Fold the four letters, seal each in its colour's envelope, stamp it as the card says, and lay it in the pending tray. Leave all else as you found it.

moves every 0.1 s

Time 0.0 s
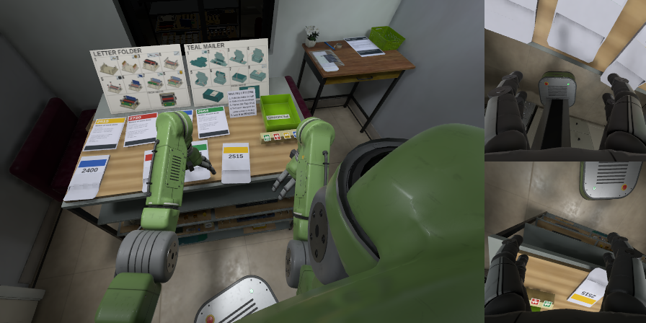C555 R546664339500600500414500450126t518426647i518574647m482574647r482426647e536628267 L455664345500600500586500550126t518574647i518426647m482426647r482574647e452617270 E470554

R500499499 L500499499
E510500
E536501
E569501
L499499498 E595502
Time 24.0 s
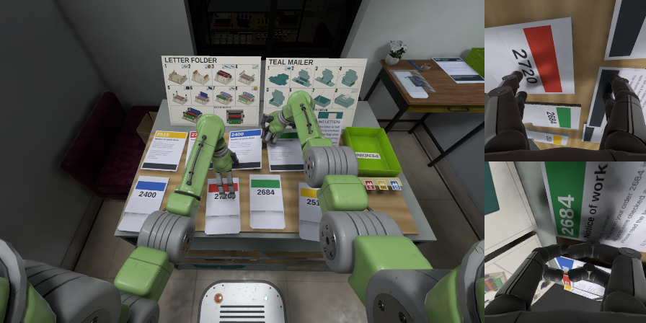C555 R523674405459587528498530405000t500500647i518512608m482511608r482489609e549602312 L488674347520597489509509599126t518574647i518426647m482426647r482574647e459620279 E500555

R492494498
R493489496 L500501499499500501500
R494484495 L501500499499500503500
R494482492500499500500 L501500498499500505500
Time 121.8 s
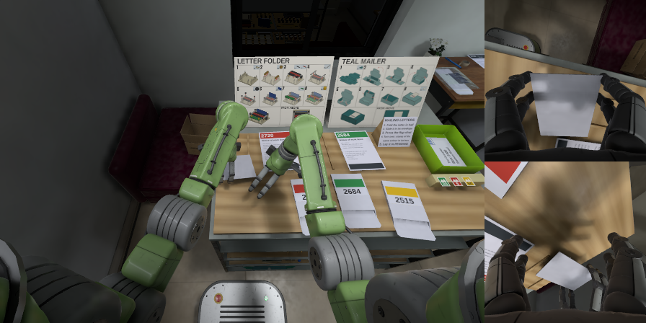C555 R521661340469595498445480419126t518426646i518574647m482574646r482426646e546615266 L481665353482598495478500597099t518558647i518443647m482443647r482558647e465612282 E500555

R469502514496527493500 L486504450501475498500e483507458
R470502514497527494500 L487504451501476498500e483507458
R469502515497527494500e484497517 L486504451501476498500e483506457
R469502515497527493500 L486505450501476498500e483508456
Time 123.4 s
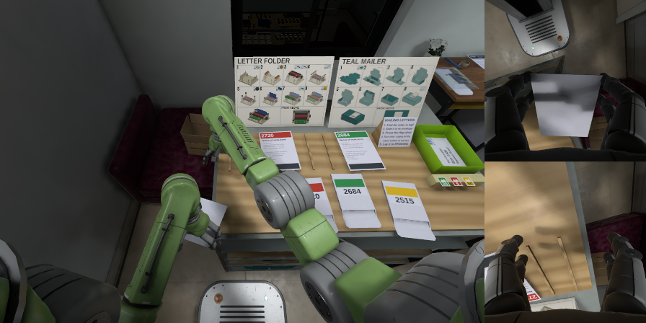C555 R483665360500600500403500524126t518426646i518574647m482574646r482426646e521601293 L465670294499600493405502532099t518558647i518443647m482443647r482558647e446618225 E500555

hold
Le500511501
L500499499
hold
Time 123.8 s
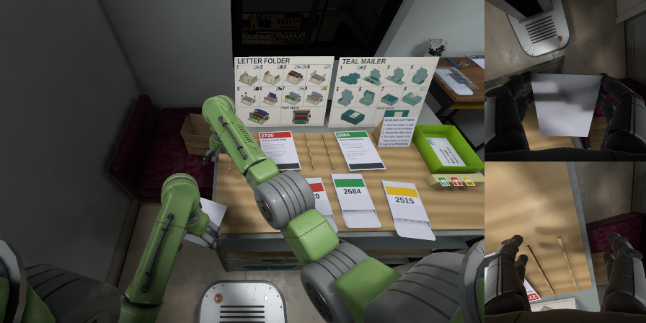C555 R483665360500600500403500524126t518426646i518574647m482574646r482426646e521601293 L465670294499600492405502532099t518558647i518443647m482443647r482558647e446619225 E500555

hold
hold
L502500499
R502500499
hold
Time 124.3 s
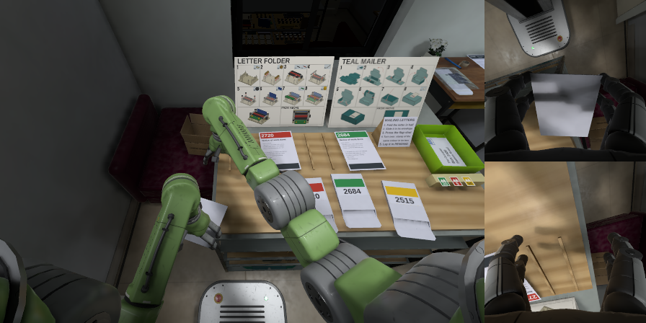C555 R484665360500600500403500523126t518426646i518574647m482574646r482426646e521601293 L465670294499600492405502532099t518558647i518443647m482443647r482558647e446619225 E500555

L501500499
Le500508500
hold
B500499500
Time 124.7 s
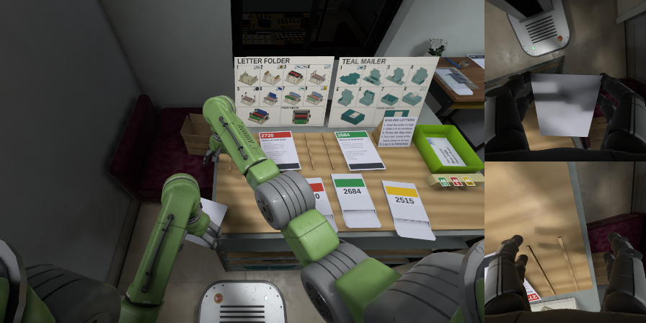C555 R484665360500600500403500524126t518426646i518574647m482574646r482426646e521601292 L465670294499600492405502532099t518558647i518443647m482443647r482558647e446620225 E500555

B499495501
R501499499 B498488501
B497482502
B496476502
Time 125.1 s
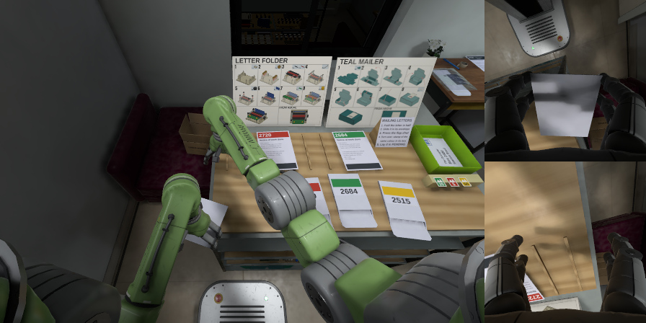C555 R485665360500600500403500524126t518426646i518574647m482574646r482426646e523601292 L466670294500600492405502532099t518558647i518443647m482443647r482558647e448620225 E500555

B495470503
B494464504
B494459505
B493454505
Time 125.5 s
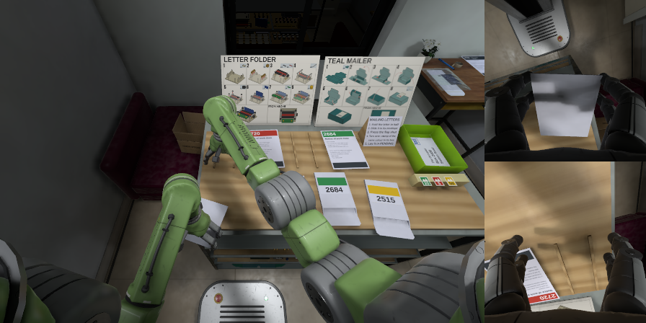C555 R484665360500600500403500524126t518426646i518574647m482574646r482426646e519601293 L466670294499600492405502532099t518558647i518443647m482443647r482558647e444620226 E500555

B492449505
B491445506
B490440507
B490436507
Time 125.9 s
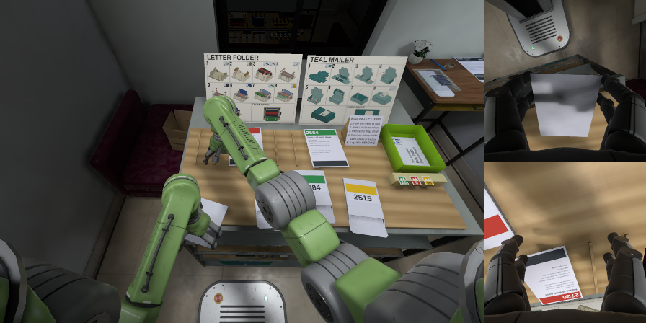C555 R484665360500600500403500524126t518426646i518574647m482574646r482426646e519601293 L466670294499600492405502532099t518558647i518443647m482443647r482558647e443620226 E500555

B490434507
B489432507
B488429508
B488427508
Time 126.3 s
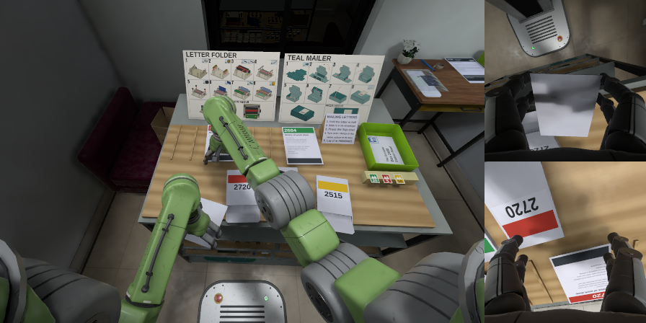C555 R484665360500600500403500524126t518426646i518574647m482574646r482426646e521601292 L465670294499600492405502532099t518558647i518443647m482443647r482558647e446620225 E500555

B489425508
B489425508
B488425508
B488425508
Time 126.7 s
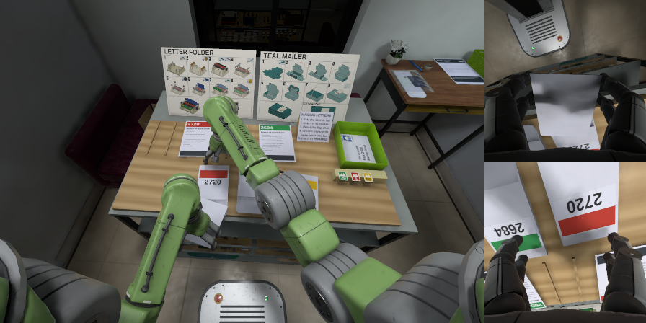C555 R484665360500600500403500524126t518426646i518574647m482574646r482426646e517601293 L465670294499600492405502532099t518558647i518443647m482443647r482558647e442620226 E500555

R500499499 B488426508
B489428508
B489430508
B489432507
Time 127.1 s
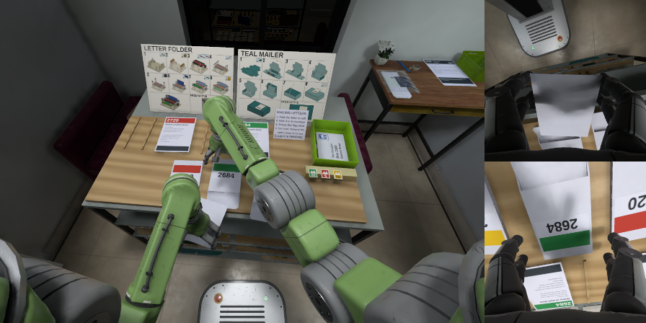C555 R484665360500600500403500523126t518426646i518574647m482574646r482426646e517601293 L465670294499600492405501532099t518558647i518443647m482443647r482558647e442620226 E500555

B489435507
B490439506
B491442506
B492446506
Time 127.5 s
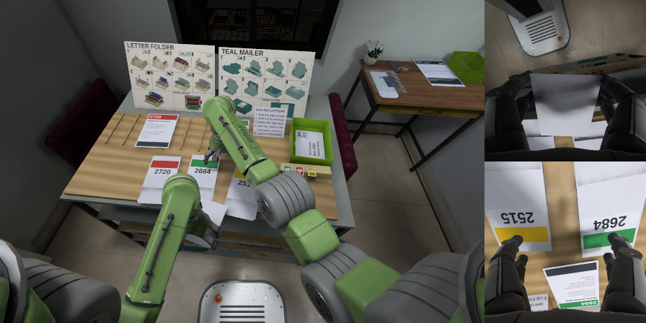C555 R483665360500600500403500523126t518426646i518574647m482574646r482426646e518601293 L465670294499600492405501532099t518558647i518443647m482443647r482558647e442620226 E500555

B492451506
B493456505
B494461504
B495467503
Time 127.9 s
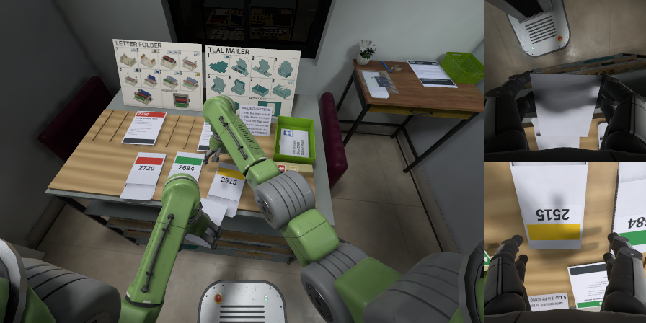C555 R483665360500600500403500523126t518426646i518574647m482574646r482426646e518601293 L465670294499600492405501532099t518558647i518443647m482443647r482558647e443620226 E500555

B495472503
B496479502
B497484502
B499491501
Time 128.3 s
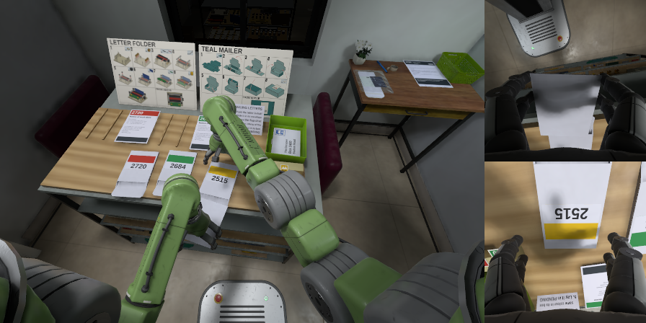C555 R483665360500600500403500523126t518426646i518574647m482574646r482426646e519601293 L465670294499600492405501532099t518558647i518443647m482443647r482558647e444620226 E500555

hold
hold
hold
hold
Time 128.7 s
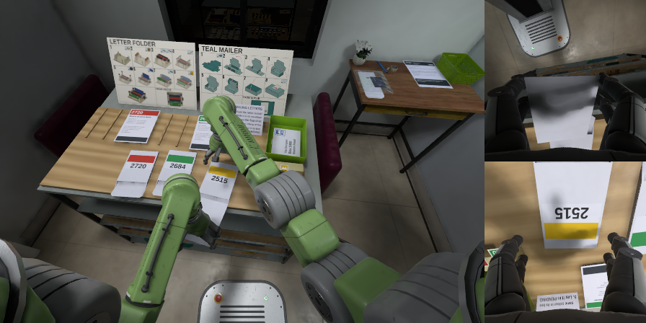C555 R484665360500600500403500524126t518426646i518574647m482574646r482426646e521601292 L465670294499600492405502532093t518556647i518448647m482447647r482555647e446620225 E500555

Lt500492500i500508500m500508500r500491500
hold
hold
hold
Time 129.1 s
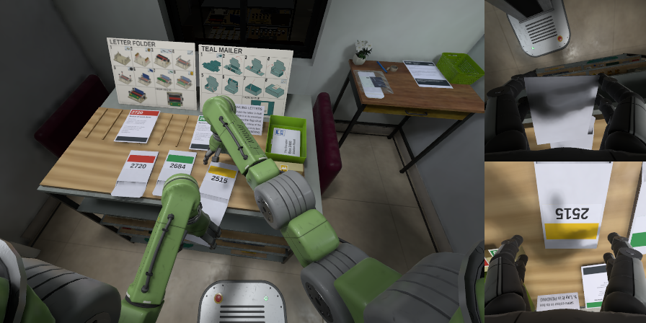C555 R484665360500600500403500523126t518426646i518574647m482574646r482426646e521601293 L465670294499600492405502532091t518555647i518448647m482448647r482554647e446620225 E500555

hold
hold
hold
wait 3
R500500499
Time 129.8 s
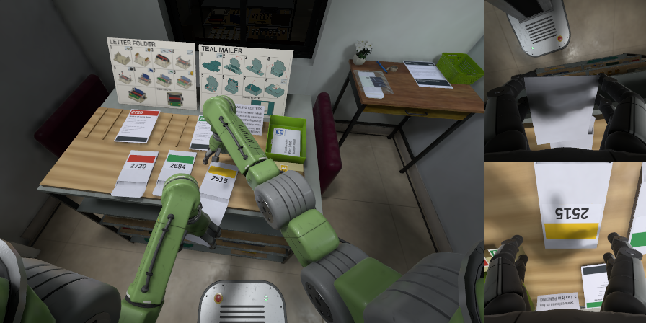C555 R484665360500600500403500523126t518426646i518574647m482574646r482426646e521601293 L465670294499600492405502532091t518555647i518448647m482448647r482554647e446620225 E500555

R498505498 L499501500500500502500
R496511497500501500500 L497503502499501504500
R494516497 L496505503499501506500
R493517497500501500500 L495505504499501507500
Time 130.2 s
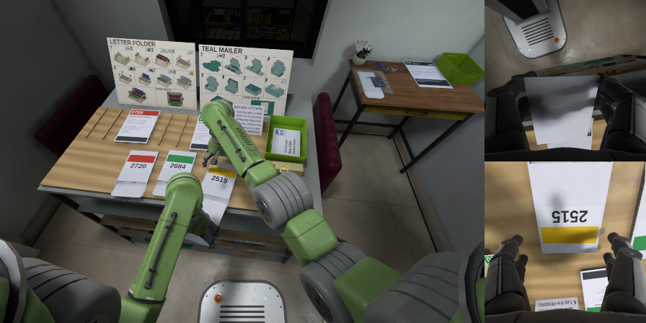C555 R482669360500600500403500524126t518426646i518574647m482574646r482426646e520603293 L464672295494599491406497533091t518555647i518448647m482448647r482554647e446621227 E500555

R495515497500501500500 L494506504498501508500
R497512498 L494506504498502508500
R499509499 L496505504499502507500
R500508499 L497503503500501505500
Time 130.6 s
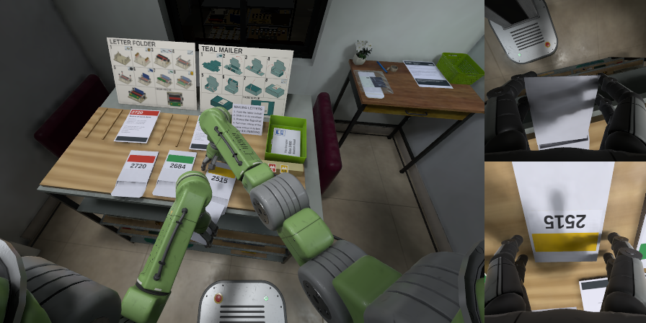C555 R480674359500600499403501525126t518426646i518574647m482574646r482426646e519605293 L461674297484598489407489535091t518555647i518448647m482448647r482554647e447621231 E500555

R500507499 L498501501500500503500
R500507498
R501504499
hold
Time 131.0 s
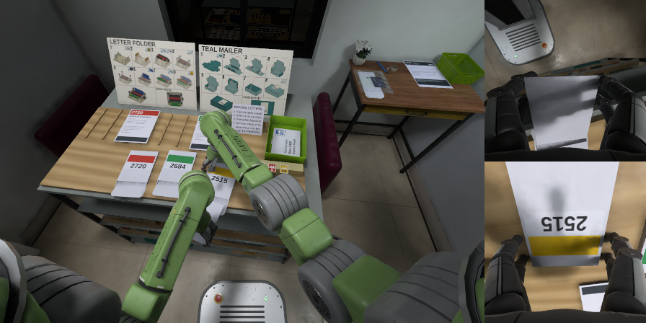C555 R480677359500600500403500525126t518426646i518574646m482574646r482426646e519606293 L460675297481597489407486535091t518555647i518448647m482448647r482554647e447622232 E500555

hold
hold
Rt500504500i500497500m500497500r500504500 L501502501499500500500
Rt500506500i500494500m500494500r500506500 L502504503
